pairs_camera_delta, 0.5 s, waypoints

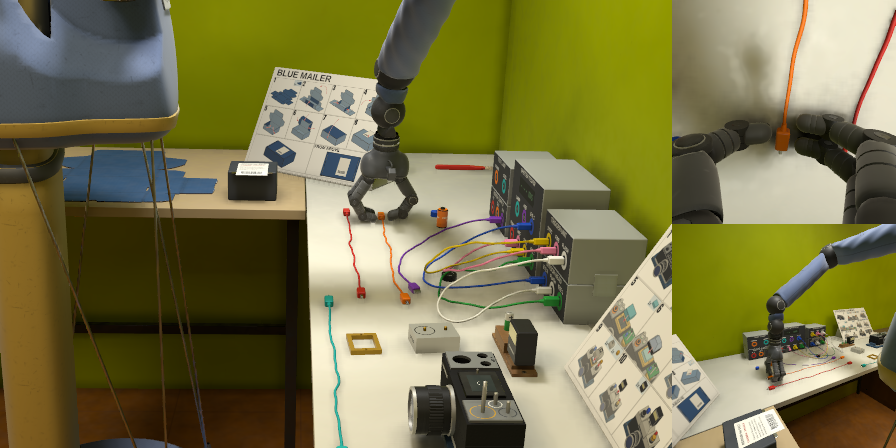R 106 -12 2108, -4 91 41, -100 0 -10, 26, tips 0 -25 159, 15 23 159, -15 23 160. Base. Camera 640, 3 -95 -31

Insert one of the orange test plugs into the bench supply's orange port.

position x=+0 y=+1 z=+0 rotation rx=+0.1 ry=+0.0 rz=-0.1 grip=-11 thumb thumb_x=+0 thumb_y=+6 thumb_z=+0 index index_x=+0 index_y=-4 index_z=+1 middle middle_x=+0 middle_y=-7 middle_z=+0 | base forward=+0 left=+0 turn_left=+0.0
